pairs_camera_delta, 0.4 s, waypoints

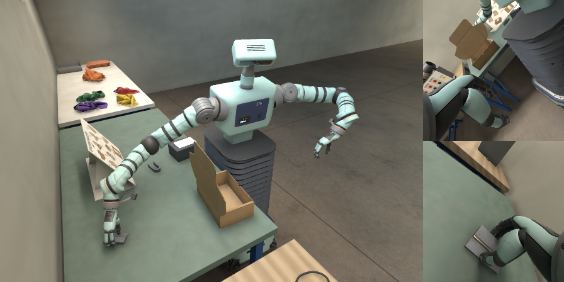R -367 371 948, 4 86 50, -8 50 -86, 37, tips 12 15 105, 18 64 105, 3 65 105. L 529 62 1182, 4 87 50, 91 -24 35, 49, tips 13 -9 104, 17 -70 105, 3 -70 105. Base. Camera 1576, -4 -87 -50

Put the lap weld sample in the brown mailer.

R: position x=+4 y=-81 z=-15 rotation rx=-0.1 ry=+0.4 rz=+0.3 grip=-15 thumb thumb_x=+3 thumb_y=+30 thumb_z=-9 index index_x=-1 index_y=-19 index_z=-5 middle middle_x=+0 middle_y=-10 middle_z=-3 | L: position x=+0 y=+0 z=+0 grip=+1 thumb thumb_x=+0 thumb_y=+0 thumb_z=+0 middle middle_x=+0 middle_y=-1 middle_z=+0 | base forward=+0 left=+0 turn_left=+0.0
